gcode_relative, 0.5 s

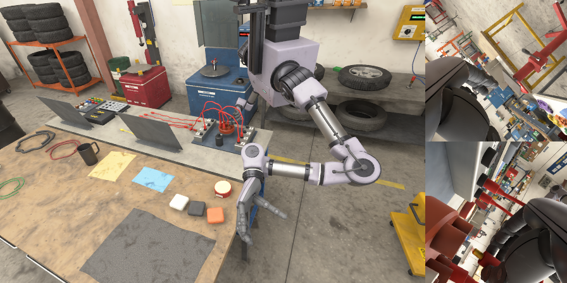R 108 -404 140, 93 34 -12, -34 94 -1, 12, tips 16 31 125, 21 58 125, 5 58 125, -12 44 55, -28 40 51. L 318 585 445, -25 95 -18, -93 -19 30, 96, tips 15 12 123, 26 -105 124, 5 -106 125, -16 -106 122, -40 -102 103. Base. Camera 503 883 1019, -16 -77 -61, -96 26 -8

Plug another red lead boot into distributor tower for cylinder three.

T1 G91 G1 X-1.4 Y-0.1 Z-16.7 A-0.5 B-4.6 C0.0 S0.0
